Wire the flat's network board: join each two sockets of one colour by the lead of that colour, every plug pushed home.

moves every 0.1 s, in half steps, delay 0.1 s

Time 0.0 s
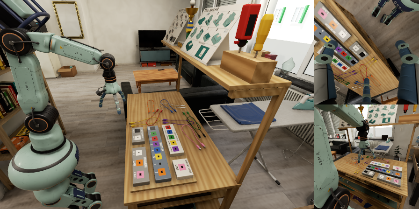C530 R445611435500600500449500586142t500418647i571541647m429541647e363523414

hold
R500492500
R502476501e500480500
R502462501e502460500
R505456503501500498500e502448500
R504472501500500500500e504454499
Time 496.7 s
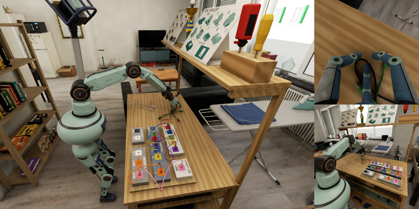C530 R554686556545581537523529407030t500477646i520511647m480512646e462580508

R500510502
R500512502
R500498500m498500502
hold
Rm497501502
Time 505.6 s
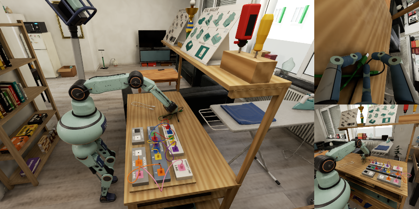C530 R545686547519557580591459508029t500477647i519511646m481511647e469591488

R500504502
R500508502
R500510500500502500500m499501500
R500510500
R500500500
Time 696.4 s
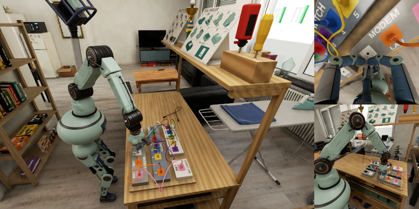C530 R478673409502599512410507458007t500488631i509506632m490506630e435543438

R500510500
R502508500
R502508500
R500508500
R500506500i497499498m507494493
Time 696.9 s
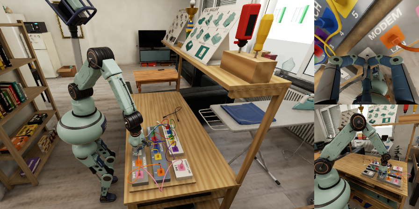C530 R478676409502599512410507457007t500488631i510506632m490506630e436544437

R498506500i496498498m508494493
R498508500t500506496i494498496m509493492
R500500500t500507495i492496495m510492491
Rt500507496
hold
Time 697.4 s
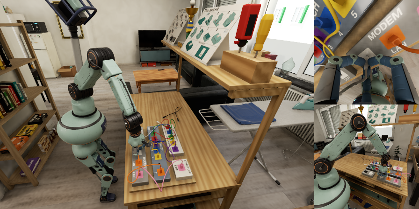C530 R478676409502599512410507457007t500488630i509506632m490506629e436544437

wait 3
Rt500508495i491495494m511491490
R500504502t500513491i484491487m517488483
R501506504t500516488i481489483m520487479
Ri480489482
R499506504502500500500
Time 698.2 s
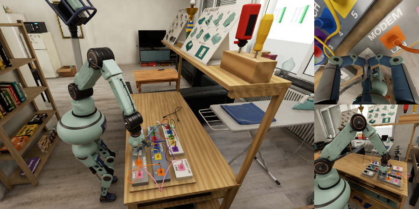C530 R478676409502599511410507457007t500489630i509506631m490507629e436544437

hold
R499508504
hold
hold
hold
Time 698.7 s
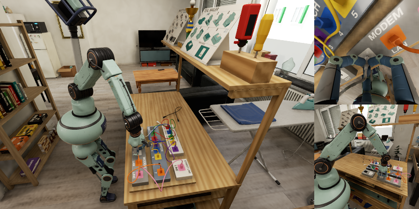C530 R478676409502599512410507457007t500489630i509506631m490507629e436545437

R500508502t500518486i477487478m523485475
R500512502t500519485i477486477m524485474
R499514502
R499516502
hold
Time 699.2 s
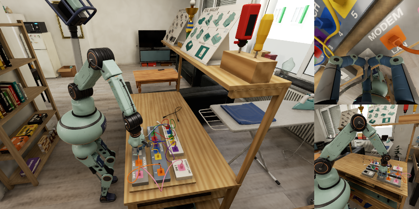C530 R478677409503599512410507457007t500489630i510506631m490507629e436545437

R500514502
R500516502i476485473m523486477
hold
R499516504
R499516504
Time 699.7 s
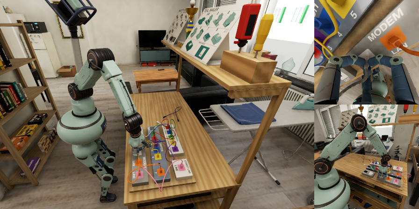C530 R478677409503599512410507457007t500489630i509506631m490507629e436545437

hold
R499518502
hold
hold
hold
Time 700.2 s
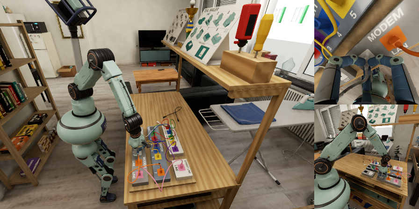C530 R478678409503599512410507457007t500489630i509506631m490507629e436546436

R499514504
hold
hold
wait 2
R499514504t500519485m524485476
R499518504497500503500i475485473m525485475
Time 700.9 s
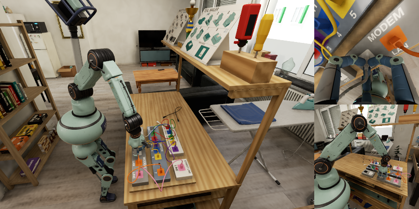C530 R478678409503599512410507457007t500489630i509506631m490507629e436546436

R499520506491500506500t500520484
R501520506490500509500
R501516506491500506500
R499518504495500503500
R499520502
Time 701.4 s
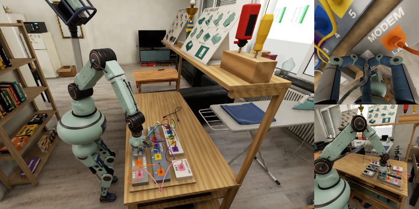C530 R478679409499600504410501457007t500489630i509506630m489507630e438546439

R499522502
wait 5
R499524502
hold
hold
R500506500t500511493i486491488m515491489
R499510502t500500499i499499500m501499500
R499508504500500502500t500499500i500501500m500501500
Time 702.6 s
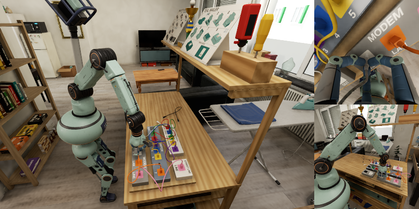C530 R478679409498600504410500457007t500489630i509506631m489507630e438546439

R499500502
R500492502t500498500i501501500m498501500
R500484502t500499500m499500500
R500476500t500494501i506503500m494503501
R498472500t500493501i508504500m493503501
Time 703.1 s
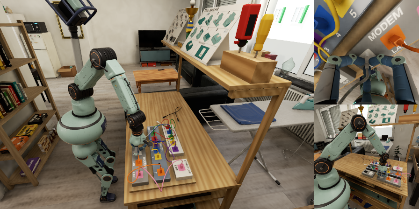C530 R478676410497600504410499457012t500486630i512508631m488508630e437544440

R498464500497500495500t500492502i508504502m494503502
R499452502493500489500i504502501m496502501
R499434504491500488500m498501501
R502418510491496488500
R506408517493480489500m499500501
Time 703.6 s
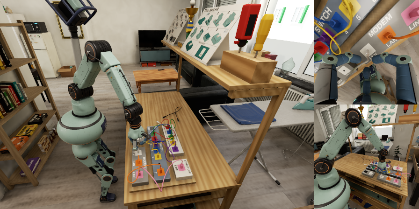C530 R478663410505600499410504457028t500478632i519512632m481511632e427532448

R510408526493464489500
R514426534494452493500
R518446541497444497500
R523470546500440500500
R523486546502440501500
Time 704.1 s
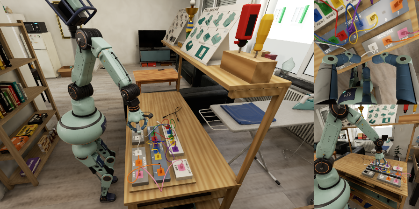C530 R482642419513599498435507425029t500477633i519512632m480511633e418524458

R523496546505440503500
R523500546505440503500
R523502544504440501500
R522500542504440499500
R520500543506440499500
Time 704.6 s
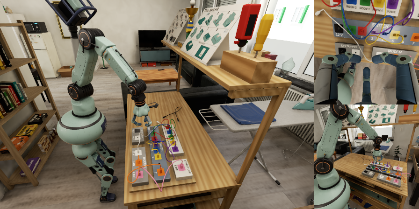C530 R488641432509599508486509401029t500477633i519512632m480511633e422525460

R520500541506440499500
R519500539507440496500
R519502539507440494500
R519502539507440494500
R519500539509440494500
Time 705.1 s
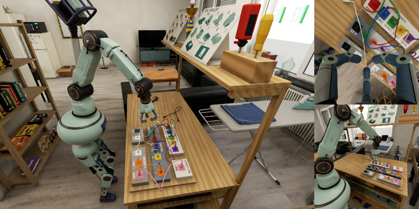C530 R493642443505598517541513410029t500477633i519512632m480511633e426528461

R519500539508440492500
R519500539508442492500
R519500539510442491500
R519502539512442489500
R519504539511442487500
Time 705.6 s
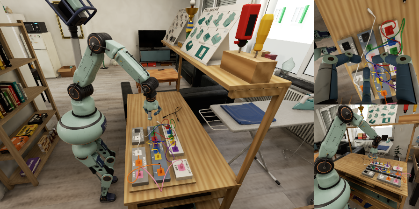C530 R499642455499596528587514452029t500477633i519512632m480511633e431531462

R519504539511442487500
R520506541514442489500
R519510539514442489500
R517516539515444486500
R517520539515444486500
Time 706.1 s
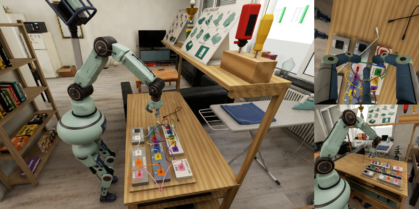C530 R503643465493593536600507501029t500477633i519512632m480511633e439536463

R517524539517444486500
R520528541519444485500
R517532539519446485500
R518538541521446485500
R518544541523446484500
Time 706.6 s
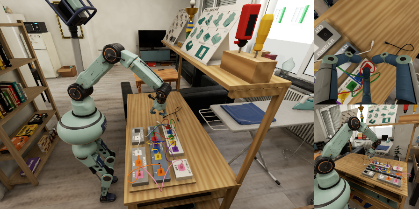C530 R508651477483588545586490551029t500477633i519512632m480511633e449547464

R516550541523448484500
R516558543521454485500
R516564543518462490500
R513562540511476495500
R510554533504488499500
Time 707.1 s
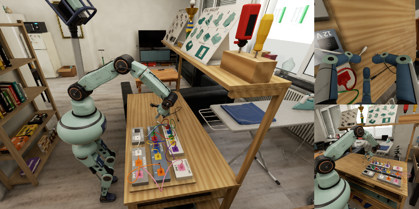C530 R512666489472581552555470578029t500477633i519512632m480511633e461564467

R507540523500494500500
R504528516
R502516508500500500500
R501508504
hold
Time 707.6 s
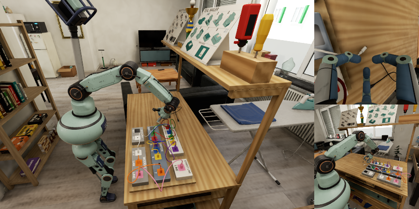C530 R513674493469580551552469580029t500477633i519512632m480511633e464570469

R500502500
hold
hold
R495512505500500502500
R489524513
R484534518500502502500
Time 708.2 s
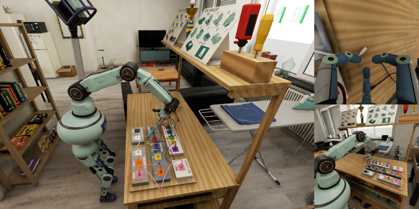C530 R512677495469580551552469580029t500477633i519512632m480511633e464571470

R484540520
R484542520
R486540520500502500500
R491532514
R492524510
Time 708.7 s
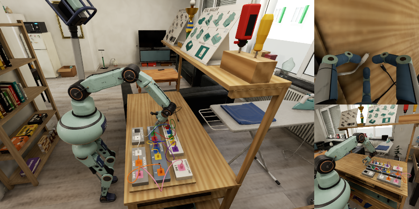C530 R508688500469580552554470579029t500477633i519512632m480511633e466575472

hold
hold
R502500500
hold
hold
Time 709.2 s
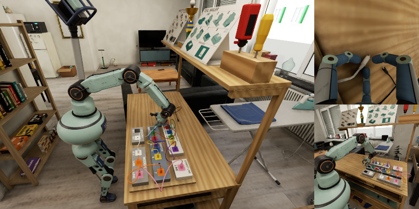C530 R508689501469580552554470579029t500477633i519512632m480511633e466576472

R500504500
R500508500
R500510500
R500510500
R500512500498500500500
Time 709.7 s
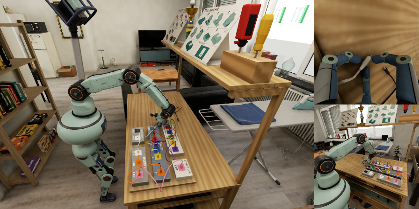C530 R508691500469580552554470579029t500478632i519512632m480511633e466577472

R500500500500500500500
hold
hold
hold
hold
hold
